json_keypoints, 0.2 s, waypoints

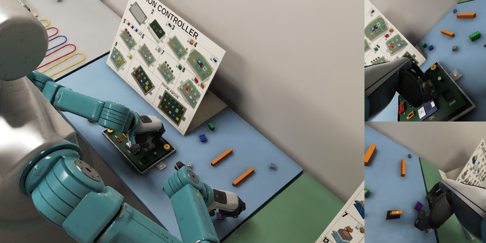R 398 -304 821, 2 -2 -100, 80 -60 3, 22, tips 17 21 107, 17 73 108, 6 43 74. L 396 3 826, -2 1 -100, -100 -2 2, 4, tips 18 -32 108, 19 -57 109, 7 -45 63. Base. Camera -58 -648 1917, 42 47 -78, 76 -65 1
{"right": {"points": [395.7, -301.6, 940.6, 381.4, -291.1, 820.1, 414.8, -316.4, 821.3], "thumb": [16.5, 21.1, 106.7], "index": [16.7, 72.6, 107.8], "middle": [6.4, 43.4, 73.9]}, "left": {"points": [399.4, 1.9, 946.2, 384.3, 2.8, 826.6, 408.6, 3.4, 826.0], "thumb": [17.8, -31.8, 107.5], "index": [18.8, -57.4, 108.5], "middle": [6.6, -44.7, 63.2]}, "base": [0.0, 0.0, 0.000]}

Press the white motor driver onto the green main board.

{"right": {"points": [395.8, -301.6, 940.6, 381.4, -290.9, 820.0, 415.1, -316.5, 821.2], "thumb": [16.5, 20.9, 106.7], "index": [17.0, 72.5, 107.7], "middle": [6.4, 43.3, 73.2]}, "left": {"points": [402.0, 3.0, 944.3, 389.2, 4.0, 824.6, 409.2, 4.4, 824.1], "thumb": [18.3, -38.9, 103.0], "index": [20.3, -47.9, 103.1]}}
